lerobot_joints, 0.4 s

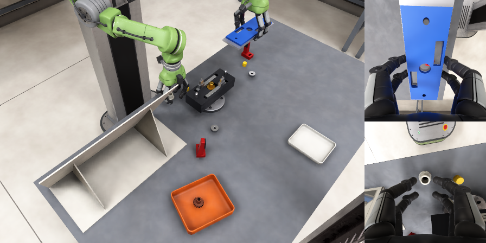R joints -16 -26 52 68 142 115 75, 405 -102 29, 0 0 -100, 13 99 0, 31, tips 18 -24 147, 18 23 147, -18 24 147, -18 -23 147. L joints 6 -18 67 65 115 154 109, 472 238 185, 0 0 -100, -100 0 0, 69, tips 18 42 146, 18 -43 146, -18 -43 146, -18 42 146. Torso joints 847. Base. Camera 948 -594 828, -43 43 -80, 70 71 1
{"right_j1.pos": -16.4, "right_j2.pos": -26.3, "right_j3.pos": 52.0, "right_j4.pos": 68.0, "right_j5.pos": 141.8, "right_j6.pos": 115.1, "right_j7.pos": 75.5, "right_grip.pos": 25, "right_thumb_x.pos": 18.2, "right_thumb_y.pos": -23.9, "right_thumb_z.pos": 147.0, "right_index_x.pos": 18.4, "right_index_y.pos": 23.4, "right_index_z.pos": 146.7, "right_middle_x.pos": -18.4, "right_middle_y.pos": 23.5, "right_middle_z.pos": 146.6, "right_ring_x.pos": -18.4, "right_ring_y.pos": -23.4, "right_ring_z.pos": 146.8, "left_j1.pos": 5.9, "left_j2.pos": -17.7, "left_j3.pos": 67.3, "left_j4.pos": 65.4, "left_j5.pos": 115.2, "left_j6.pos": 153.6, "left_j7.pos": 109.3, "left_grip.pos": 55, "left_thumb_x.pos": 18.2, "left_thumb_y.pos": 41.8, "left_thumb_z.pos": 146.2, "left_index_x.pos": 18.4, "left_index_y.pos": -43.0, "left_index_z.pos": 146.4, "left_middle_x.pos": -18.4, "left_middle_y.pos": -43.0, "left_middle_z.pos": 146.3, "left_ring_x.pos": -18.4, "left_ring_y.pos": 41.7, "left_ring_z.pos": 145.7, "t1.pos": 847.2, "forward.pos": 0.0, "left.pos": 0.0, "turn_left.pos": 0.0}

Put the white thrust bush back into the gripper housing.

{"right_j1.pos": -16.4, "right_j2.pos": -25.8, "right_j3.pos": 50.8, "right_j4.pos": 67.9, "right_j5.pos": 142.6, "right_j6.pos": 113.6, "right_j7.pos": 76.4, "right_grip.pos": 25, "right_thumb_x.pos": 18.2, "right_thumb_y.pos": -24.0, "right_thumb_z.pos": 147.2, "right_index_x.pos": 18.4, "right_index_y.pos": 23.7, "right_index_z.pos": 146.7, "right_middle_x.pos": -18.4, "right_middle_y.pos": 23.3, "right_middle_z.pos": 146.7, "right_ring_x.pos": -18.4, "right_ring_y.pos": -22.8, "right_ring_z.pos": 146.8, "left_j1.pos": 5.9, "left_j2.pos": -17.8, "left_j3.pos": 67.6, "left_j4.pos": 65.3, "left_j5.pos": 115.0, "left_j6.pos": 153.8, "left_j7.pos": 109.1, "left_grip.pos": 43, "left_thumb_x.pos": 18.3, "left_thumb_y.pos": 2.6, "left_thumb_z.pos": 134.3, "left_index_x.pos": 18.4, "left_index_y.pos": 12.7, "left_index_z.pos": 124.4, "left_middle_x.pos": -18.4, "left_middle_y.pos": 12.8, "left_middle_z.pos": 124.4, "left_ring_x.pos": -19.4, "left_ring_y.pos": -12.1, "left_ring_z.pos": 121.8, "t1.pos": 847.3, "forward.pos": -0.1, "left.pos": -0.1, "turn_left.pos": 0.0}
